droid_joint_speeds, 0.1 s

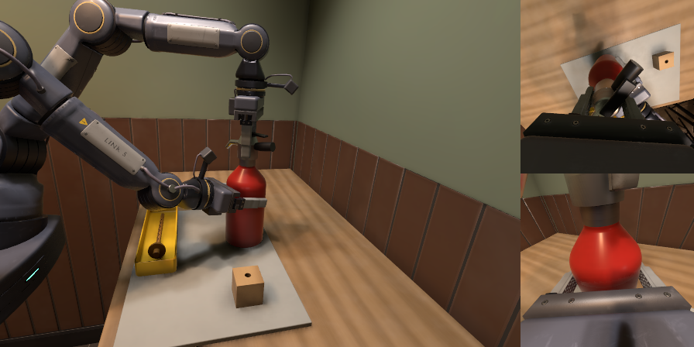R joints -62 74 -38 87 -6 -36 27, 589 242 128, 74 62 -26, 64 -77 0, 93. L joints -11 39 -10 55 -13 87 -6, 585 238 245, 0 0 -100, -15 -99 0, 47. Torso joints 553. Base. Camera 597 -402 412, 3 94 -33, 100 -1 6

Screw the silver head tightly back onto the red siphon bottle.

[0.00, 0.00, 0.00, 0.00, 0.00, 0.00, 0.00, 0.25, 0.01, -0.01, 0.00, 0.08, 0.00, -0.07, 0.01, 0.66, 0.001, 0.000, 0.000, 0.00]
